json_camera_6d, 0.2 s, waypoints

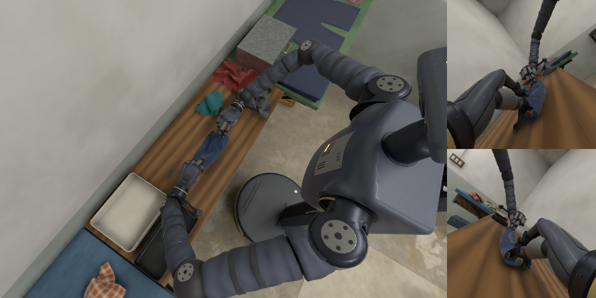R -4 -64 921, -45 81 37, -32 24 -92, 0, tips 14 40 125, 22 50 125, 4 50 126, -10 43 56, -22 42 51. L -90 64 855, 30 -38 87, -34 81 47, 0, tips 15 -40 125, 23 -49 125, 8 -49 127, -10 -43 56, -22 -42 51. Base. Camera 876, 7 -38 -92
{"right": {"position": [-0.004, -0.064, 0.921], "rotation": [0.832, 0.534, -0.153, -0.321, 0.237, -0.917], "gripper": 0.000, "thumb": [0.014, 0.040, 0.125], "index": [0.022, 0.050, 0.125], "middle": [0.004, 0.050, 0.126], "ring": [-0.010, 0.043, 0.056], "little": [-0.022, 0.042, 0.051]}, "left": {"position": [-0.090, 0.064, 0.855], "rotation": [0.891, 0.440, -0.113, -0.341, 0.812, 0.474], "gripper": 0.000, "thumb": [0.015, -0.040, 0.125], "index": [0.023, -0.049, 0.125], "middle": [0.008, -0.049, 0.127], "ring": [-0.010, -0.043, 0.056], "little": [-0.022, -0.042, 0.051]}, "base": [0.000, 0.000, 0.000]}

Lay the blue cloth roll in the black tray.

{"right": {"position": [-0.004, -0.067, 0.912], "rotation": [0.832, 0.534, -0.154, -0.318, 0.231, -0.919], "gripper": 0.000, "thumb": [0.017, 0.067, 0.114], "index": [0.020, 0.036, 0.120], "middle": [0.005, 0.038, 0.119], "ring": [-0.010, 0.043, 0.056], "little": [-0.022, 0.042, 0.051]}, "left": {"position": [-0.089, 0.061, 0.847], "rotation": [0.894, 0.433, -0.111, -0.333, 0.811, 0.481], "gripper": 0.000, "thumb": [0.018, -0.067, 0.113], "index": [0.019, -0.036, 0.120], "middle": [0.005, -0.036, 0.118], "ring": [-0.011, -0.043, 0.055], "little": [-0.021, -0.041, 0.052]}, "base": [0.001, 0.000, 0.000]}
